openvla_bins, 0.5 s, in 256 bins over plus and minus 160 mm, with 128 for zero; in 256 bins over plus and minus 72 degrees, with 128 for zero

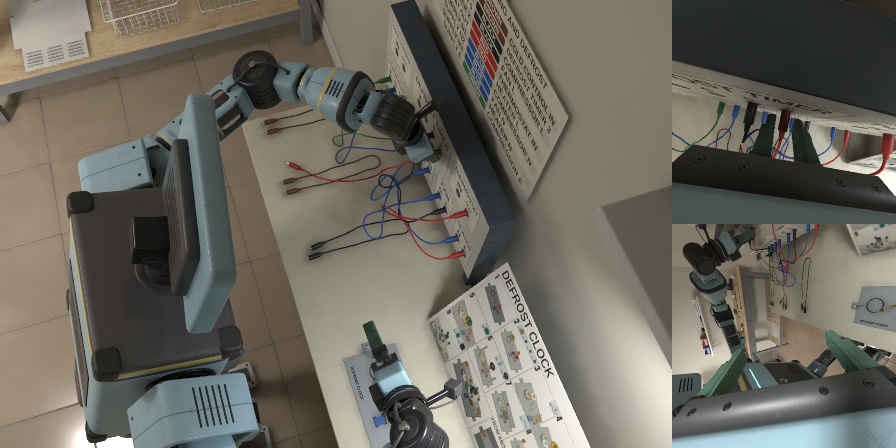R 83 225 1256, -22 -50 84, 39 74 54, 110. L 211 -160 1569, 47 25 84, 31 85 -42, 23. Base. Camera 1623, -2 -42 -91

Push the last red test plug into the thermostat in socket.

128 128 128 128 128 128 255 105 127 119 128 127 122 54 128 128 128
